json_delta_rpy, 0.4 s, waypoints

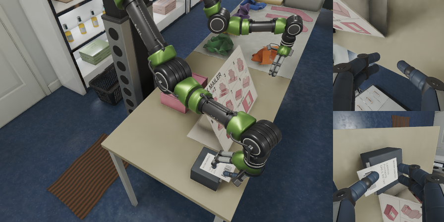R 583 -400 905, -58 0 -81, -81 0 58, 32, tips 0 -25 146, 12 24 147, -12 24 147. L 579 261 864, -3 -62 -79, 3 79 -62, 30, tips 0 24 146, 12 -23 147, -12 -23 147. Base. Camera 663 -795 1597, -41 55 -73, 83 55 -5

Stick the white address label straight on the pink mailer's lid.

{"right": {"position": {"x": 18.1, "y": 25.8, "z": -11.1}, "rotation": {"roll": 0.0, "pitch": -1.1, "yaw": 0.5}, "thumb": {"thumb_x": 0.0, "thumb_y": 0.6, "thumb_z": -0.1}, "index": {"index_x": 0.0, "index_y": -0.2, "index_z": 0.4}, "middle": {"middle_x": 0.0, "middle_y": -0.1, "middle_z": 0.2}}, "left": {"position": {"x": 0.3, "y": 0.2, "z": -0.4}, "thumb": {"thumb_x": 0.0, "thumb_y": 0.1, "thumb_z": 0.0}, "index": {"index_x": 0.0, "index_y": 0.2, "index_z": 0.0}, "middle": {"middle_x": 0.0, "middle_y": -0.1, "middle_z": -0.1}}, "base": {"forward": -0.2, "left": 0.0, "turn_left": 0.0}}
